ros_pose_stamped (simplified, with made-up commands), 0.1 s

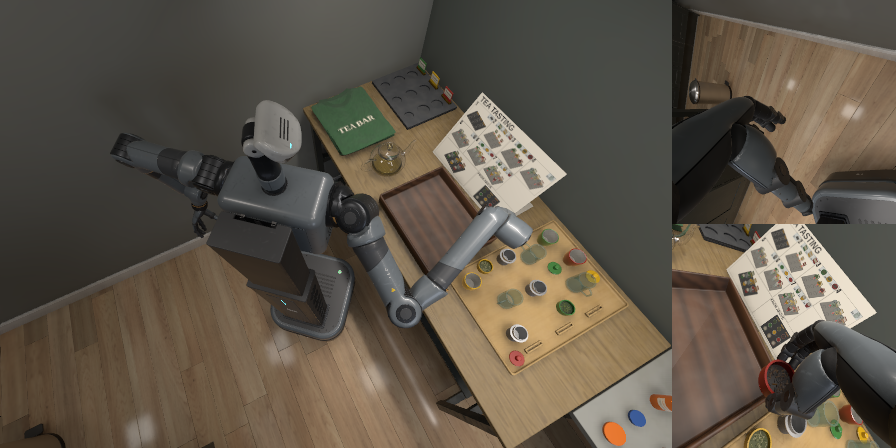R 209 -635 1031, -1 1 -100, 97 -24 -1, 45, tips 17 15 123, 26 76 125, 6 76 124, -13 42 57. L 94 472 684, -15 -50 -85, 44 -80 40, 96, tips 17 13 122, 29 -106 123, 6 -107 125, -18 -107 121. Base. Camera -319 -293 2000, 39 14 -91, 26 -96 -4
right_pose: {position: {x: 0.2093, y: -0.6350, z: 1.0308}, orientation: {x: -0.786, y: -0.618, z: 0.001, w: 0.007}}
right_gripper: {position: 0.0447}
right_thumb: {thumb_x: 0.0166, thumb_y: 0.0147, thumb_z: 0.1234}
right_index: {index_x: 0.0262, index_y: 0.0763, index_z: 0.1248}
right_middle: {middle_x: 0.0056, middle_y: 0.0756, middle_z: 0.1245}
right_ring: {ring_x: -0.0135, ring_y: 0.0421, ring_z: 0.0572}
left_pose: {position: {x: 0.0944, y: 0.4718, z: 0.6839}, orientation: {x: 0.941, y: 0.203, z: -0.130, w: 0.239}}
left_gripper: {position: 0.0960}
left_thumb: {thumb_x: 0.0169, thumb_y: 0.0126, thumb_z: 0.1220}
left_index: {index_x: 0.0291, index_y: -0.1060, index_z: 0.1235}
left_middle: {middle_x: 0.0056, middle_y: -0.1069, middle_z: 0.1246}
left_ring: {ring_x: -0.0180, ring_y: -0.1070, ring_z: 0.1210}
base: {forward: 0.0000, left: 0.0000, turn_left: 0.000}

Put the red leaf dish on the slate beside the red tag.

right_pose: {position: {x: 0.2134, y: -0.6347, z: 1.0307}, orientation: {x: -0.786, y: -0.618, z: 0.004, w: 0.008}}
right_gripper: {position: 0.0298}
right_thumb: {thumb_x: 0.0179, thumb_y: 0.0310, thumb_z: 0.1213}
right_index: {index_x: 0.0253, index_y: 0.0669, index_z: 0.1228}
right_middle: {middle_x: 0.0056, middle_y: 0.0674, middle_z: 0.1226}
right_ring: {ring_x: -0.0133, ring_y: 0.0418, ring_z: 0.0575}
left_pose: {position: {x: 0.0955, y: 0.4720, z: 0.6829}, orientation: {x: 0.940, y: 0.203, z: -0.132, w: 0.239}}
base: {forward: 0.0272, left: 0.0010, turn_left: 0.079}
